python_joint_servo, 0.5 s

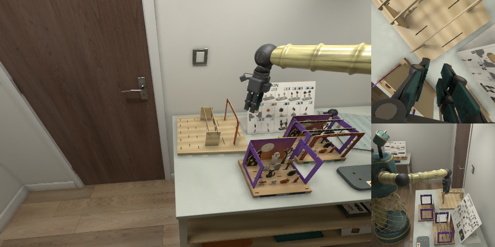R joints 134 56 43 97 -67 -80 -1, 744 -434 254, -1 0 -100, 51 -86 -1, 24. Torso joints 611. Base. Camera 136 -15 672, 78 -13 -61, -16 -99 0
arm.servo_j([2.340, 0.969, 0.750, 1.688, -1.171, -1.396, -0.022])
arm.gripper.move(0.024)
torso.move(0.611)
base.move(0.000, 0.000, 0.000)

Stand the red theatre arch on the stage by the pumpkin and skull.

arm.servo_j([2.235, 0.777, 0.738, 1.475, -1.067, -1.320, 0.518])
